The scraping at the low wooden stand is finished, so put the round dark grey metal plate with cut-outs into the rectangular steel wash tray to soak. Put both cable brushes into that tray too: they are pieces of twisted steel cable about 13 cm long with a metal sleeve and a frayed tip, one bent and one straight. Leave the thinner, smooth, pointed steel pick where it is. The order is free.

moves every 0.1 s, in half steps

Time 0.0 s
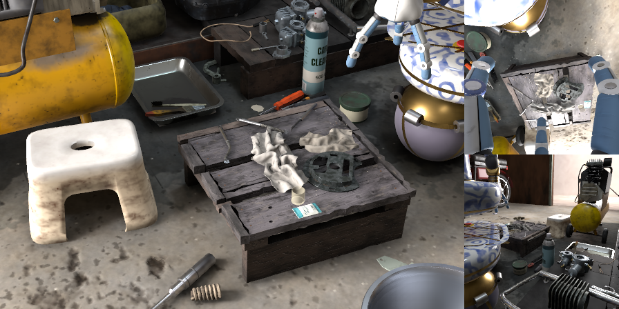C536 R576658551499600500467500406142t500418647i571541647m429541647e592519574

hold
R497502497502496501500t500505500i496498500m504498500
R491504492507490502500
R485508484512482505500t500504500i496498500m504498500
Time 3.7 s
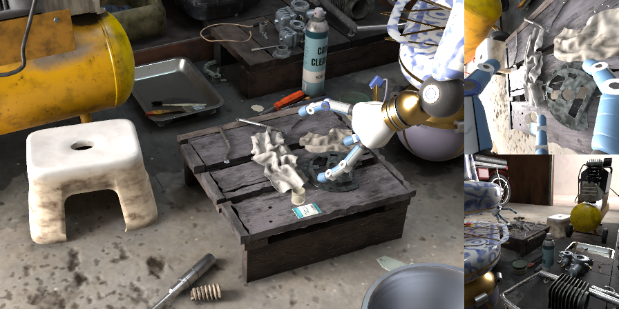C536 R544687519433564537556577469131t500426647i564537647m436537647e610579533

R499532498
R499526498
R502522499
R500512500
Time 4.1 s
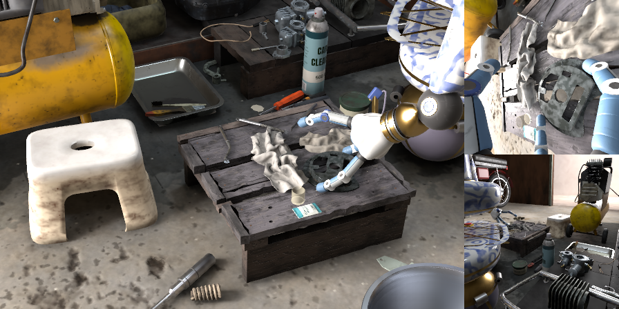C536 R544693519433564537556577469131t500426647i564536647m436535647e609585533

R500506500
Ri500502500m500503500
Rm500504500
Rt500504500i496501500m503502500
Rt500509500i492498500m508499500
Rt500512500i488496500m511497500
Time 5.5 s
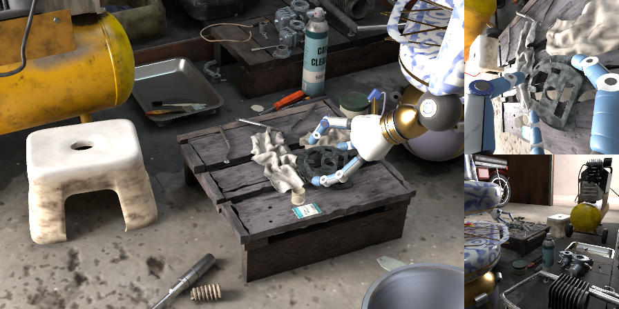C536 R544694519433564537556577469093t500464647i561519647m440518647e609586533

Rt500473501i489504500m509506500
Rt500477500i490506499m509508499
Rt500483499i490508499m509510499
Ri489505499m511505499
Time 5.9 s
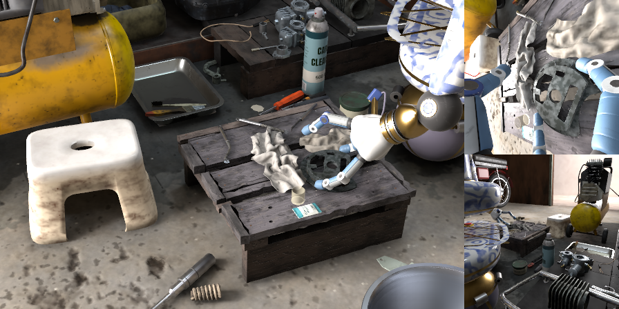C536 R544694519433564537556577469113t500441647i561528645m439529646e609586533

Ri487503500m513504500
Ri484503500m516503500
Ri482502501m518502501
Ri480501501m520501501
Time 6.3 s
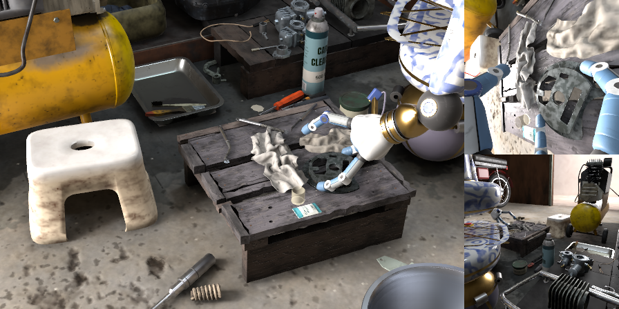C536 R544694519433564537556577469116t500440647i561534645m439533645e609585533

Ri478499501m522500501
Ri476498501m524499501
Ri475496501m526499501
R500498500i473496501m527498501
R500488500i471495501m529497501
R500476500i469494501m531496501
R500464500i468493501m532494501
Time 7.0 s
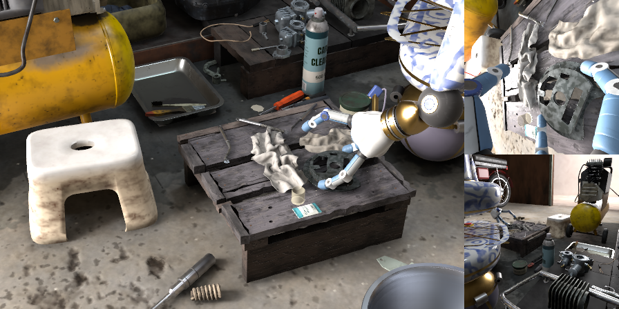C536 R544692519433564537556577469117t500440647i561535645m439535645e610583533

R500458500i466492500m534493500
R500458500i465491500m536492500
R500466500i463490499m538491499
R498482501i462490499m539490499
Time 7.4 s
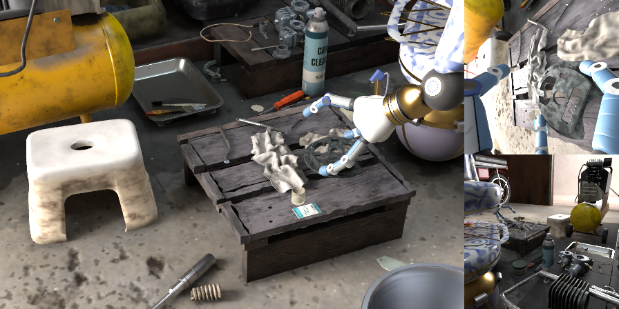C536 R544683519433564537557577469117t500440647i561533645m439535645e610575533

Ri460490498m541489498
Ri458490497m542488497
Ri457491497m543488497
Ri455490496m545488496
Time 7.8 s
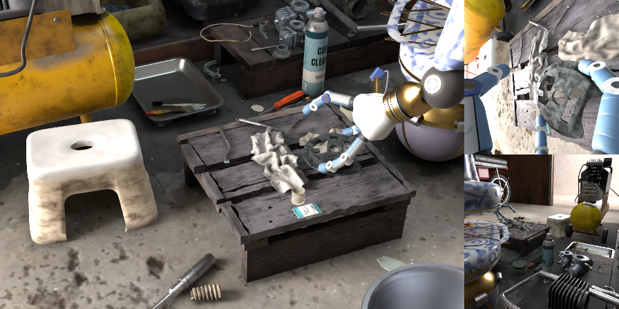C536 R544683519433564537556577469116t500440647i560532646m439533645e610574533

Ri454490495m547487495
Ri453490495m548487495
Ri452490494m549488494
Ri451490494m550488494
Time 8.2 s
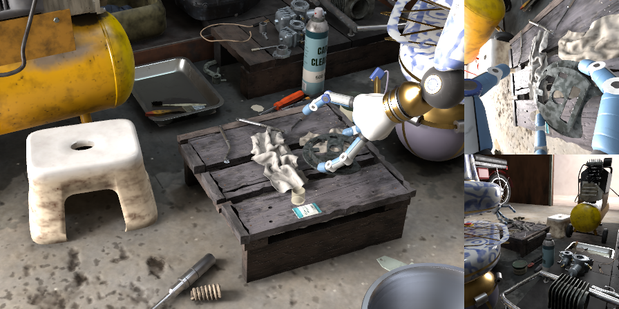C536 R544683519433564537556577469115t500440647i560532646m439532646e610575533

Ri449490494m551488494
Rm552489494
Ri448490493
Ri448491493m552490493
Ri447491493
Rm552491493
Ri447492493m553491493
R497498505m553492493
R486492523i446492493
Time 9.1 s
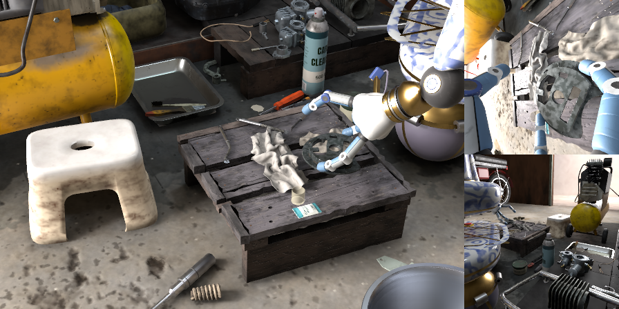C536 R543682520433564537556577469115t500440647i560533646m440532646e610574533

R471488544500498500500i446492493
R457488565500496500500i446492493m554493493
R445488581500494500500i446492492m554493492
R441492590500494500500m554493492
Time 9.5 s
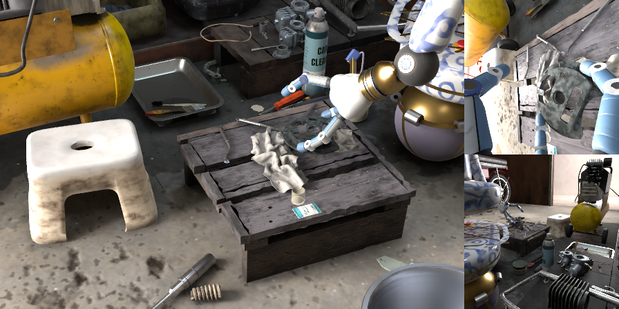C536 R533680535431564534557577471116t500440647i560534646m440533646e607569534

R439498591500494500500m554493492
R439502591500494500500m555493492
R439502591500494500500m555494492
R439500591500494500500e505534494
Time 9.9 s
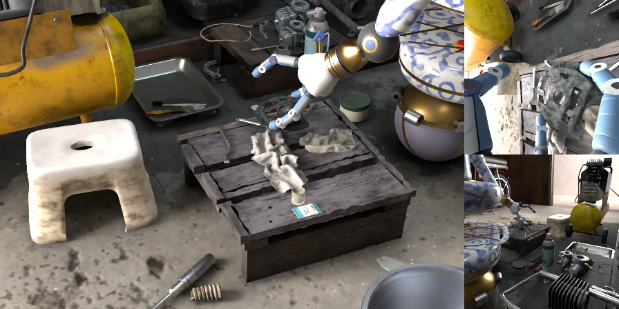C536 R519681554430564531559577474117t500440647i560535646m440534646e604570535

R439500591500494500500e507548494
R440500593502494499500e472530510
R442502594502494499500
R441504590500494500500
